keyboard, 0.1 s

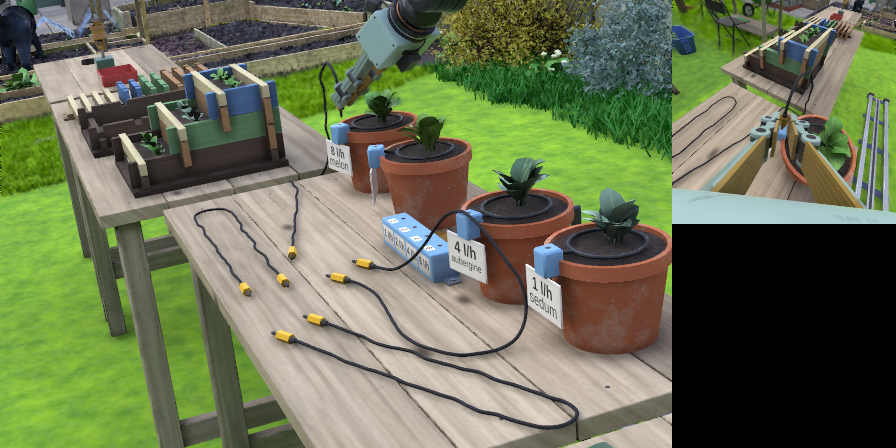R -36 472 2047, -54 63 56, 72 1 69, 14. Base. Camera 686, -4 34 94, 99 12 0

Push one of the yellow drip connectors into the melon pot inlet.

> x14
